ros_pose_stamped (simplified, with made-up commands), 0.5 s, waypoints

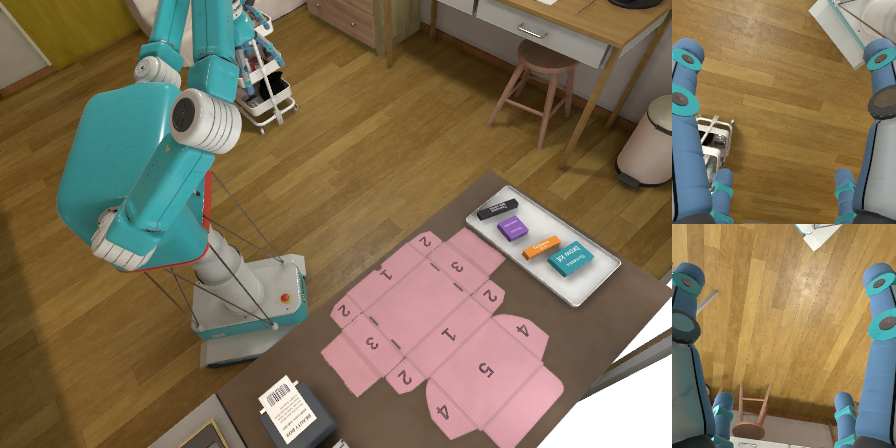R 346 54 1215, 0 0 -100, 0 100 0, 126, tips 0 -73 123, 72 0 123, 0 72 123, -72 0 123. L 306 338 1150, 1 1 -100, 1 -100 -1, 126, tips 0 73 123, 73 0 123, 0 -73 123, -73 0 123. Base. Camera 502 -763 1739, -4 56 -82, 98 -14 -14
right_pose: {position: {x: 0.3456, y: 0.0543, z: 1.2148}, orientation: {x: 0.000, y: 1.000, z: -0.001, w: 0.000}}
right_gripper: {position: 0.1261}
right_thumb: {thumb_x: 0.0000, thumb_y: -0.0726, thumb_z: 0.1232}
right_index: {index_x: 0.0724, index_y: 0.0000, index_z: 0.1233}
right_middle: {middle_x: 0.0000, middle_y: 0.0724, middle_z: 0.1233}
right_ring: {ring_x: -0.0724, ring_y: 0.0000, ring_z: 0.1233}
left_pose: {position: {x: 0.3063, y: 0.3375, z: 1.1495}, orientation: {x: -1.000, y: -0.005, z: -0.003, w: 0.007}}
left_gripper: {position: 0.1261}
left_thumb: {thumb_x: 0.0000, thumb_y: 0.0727, thumb_z: 0.1231}
left_index: {index_x: 0.0728, index_y: 0.0000, index_z: 0.1231}
left_middle: {middle_x: 0.0000, middle_y: -0.0728, middle_z: 0.1231}
left_ring: {ring_x: -0.0728, ring_y: 0.0000, ring_z: 0.1231}
base: {forward: 0.0000, left: 0.0000, turn_left: 0.000}

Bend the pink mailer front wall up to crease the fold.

right_pose: {position: {x: 0.3506, y: 0.0521, z: 1.2134}, orientation: {x: 0.000, y: 1.000, z: -0.001, w: -0.002}}
left_pose: {position: {x: 0.3108, y: 0.3362, z: 1.1477}, orientation: {x: -1.000, y: -0.001, z: -0.003, w: 0.007}}
base: {forward: 0.1154, left: 0.0001, turn_left: 0.008}
